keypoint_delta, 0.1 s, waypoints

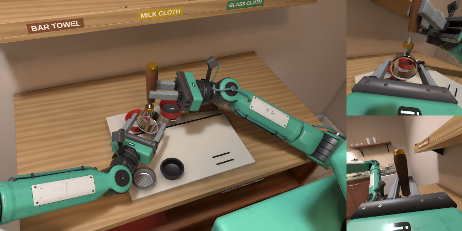R -12 517 567, -97 -15 -21, -21 0 98, 25. L -20 640 561, 36 1 93, 93 -1 -36, 81. Base. Camera 759, 6 73 68, 100 -8 0

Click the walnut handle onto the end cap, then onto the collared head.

R498509501495495526506496476 L500499501491502502510501496 B500500500
